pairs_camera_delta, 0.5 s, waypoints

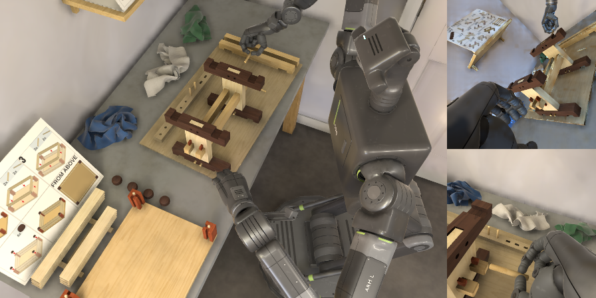R 96 -342 1446, -18 78 60, -85 -43 31, 0, tips 18 36 106, 19 53 108, 7 45 65, -10 42 58, -21 41 53. L 21 115 1078, -22 19 96, 21 97 -15, 41, tips 15 -19 125, 21 -74 126, 5 -75 126, -13 -75 121, -27 -77 110. Base. Camera 1223, -3 -55 -83

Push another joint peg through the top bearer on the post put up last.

R: position x=-34 y=+14 z=-13 rotation rx=-0.5 ry=+0.0 rz=+0.0 grip=+1 thumb thumb_x=+0 thumb_y=+2 thumb_z=-1 index index_x=+0 index_y=-3 index_z=-2 middle middle_x=+0 middle_y=+0 middle_z=+0 ring ring_x=+0 ring_y=+1 ring_z=-1 little little_x=+1 little_y=-1 little_z=+0 | L: position x=-1 y=+0 z=+0 grip=-1 thumb thumb_x=+0 thumb_y=+0 thumb_z=+0 index index_x=+0 index_y=-1 index_z=+0 middle middle_x=+0 middle_y=+0 middle_z=+0 little little_x=+0 little_y=+1 little_z=+0 | base forward=+0 left=+0 turn_left=+0.0
